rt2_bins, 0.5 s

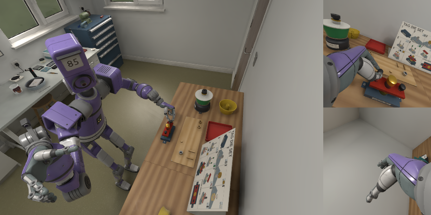R 409 -428 629, 97 20 16, 19 -98 8, 96, tips 15 -12 123, 21 106 124, 4 106 125, -13 107 122. L 480 211 102, 37 -68 -63, -88 -47 0, 5, tips 15 -31 124, 16 -57 126, 6 -45 65, -10 -42 57. Base. Camera 728 -493 1009, -28 63 -72, 94 34 -7

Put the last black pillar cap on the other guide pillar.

0 128 128 128 128 128 128 0 128 128 128 128 128 128 128 128 128 128 128 128 119 125 125 129 128 125 255 128 128 128 128 128 128 128 128 128 128 128 128 128 128 128
